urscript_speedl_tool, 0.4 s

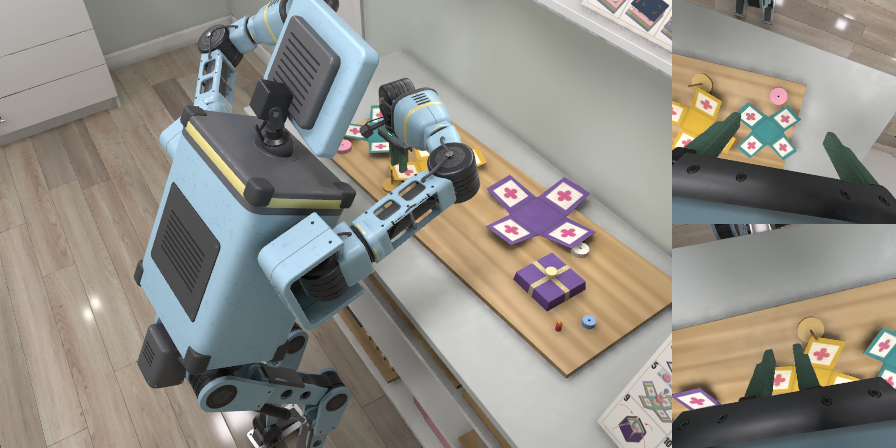R 66 1128 1360, 0 100 0, -55 0 84, 25. L -101 1019 1604, 0 100 -1, -54 0 84, 110. Base. Camera 1267, -6 70 71, 100 8 0

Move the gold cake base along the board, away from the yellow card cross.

speedl(in_tool([-0.021, 0.121, 0.046, -0.01, 0.00, 0.00]), a=5) # right
rq_move(201) # right
speedl(in_tool([-0.011, 0.026, 0.009, 0.00, 0.00, 0.00]), a=5) # left
rq_move(0) # left
set_base([0.000, 0.000, 0.000])
